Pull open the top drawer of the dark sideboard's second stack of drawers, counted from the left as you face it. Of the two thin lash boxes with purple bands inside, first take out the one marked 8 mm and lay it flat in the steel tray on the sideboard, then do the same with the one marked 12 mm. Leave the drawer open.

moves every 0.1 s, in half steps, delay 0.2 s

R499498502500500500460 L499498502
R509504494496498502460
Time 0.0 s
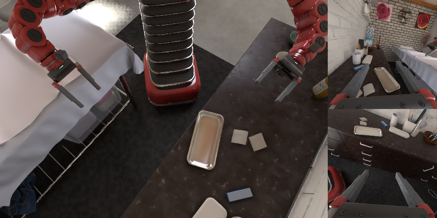C567 R428649326553573457452484414080e404608403 L580642324429507430430475567080e612614413

R524512480491492506460
R548524464485486509461
R568534453479480515500
R580540449475478517500
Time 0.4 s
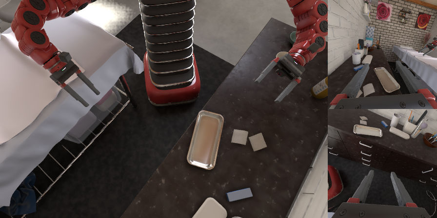C567 R431651323552573456455480413043e405609402 L580642324429507430430475567080e611614413

R589540449471476520500
R593538457471476520500
R597538462471474520500
R599538470471474520500
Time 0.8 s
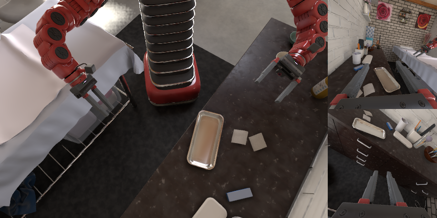C567 R446659313551571452471462412025e415615396 L580642324429507429430475567080e611614413

R599536477471474520500
R599532485471476520500
R601530490471476520500
R599528496471476520500
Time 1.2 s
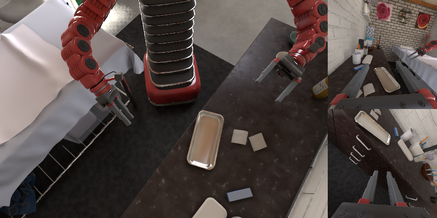C567 R464666308551569449492445417025e426622393 L580642324429507429430475567080e612614413

R598526505471474520500e560536510
R597522511469474519500
R597520519470474517500
R593520525472474518500
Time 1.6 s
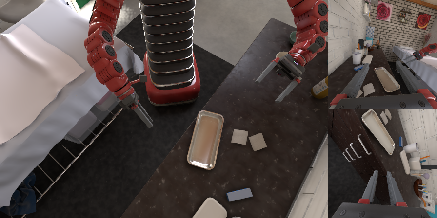C567 R483672307551566445513431429025e437627393 L580642324429507430430475567080e611614413

R590518533474474519500
R585514534472474518500
R579512540473474516500
R564510538477478514500e528520527
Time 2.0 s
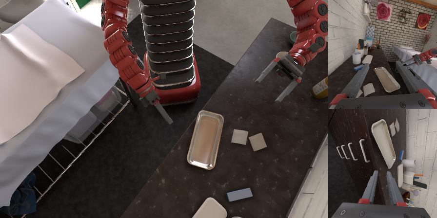C567 R501676311553562443533423446025e446633397 L580642324429507430430475567080e611614413

R547506534484484511500
R529500521490490505500
hold
hold
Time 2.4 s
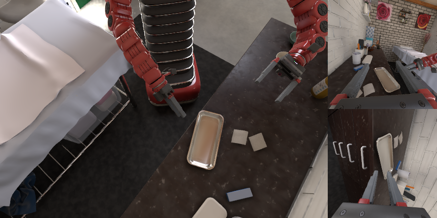C567 R512678318555560442546420462025e451636402 L580642324429507430430475567080e611614413

hold
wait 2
R498496503
hold
R496496502
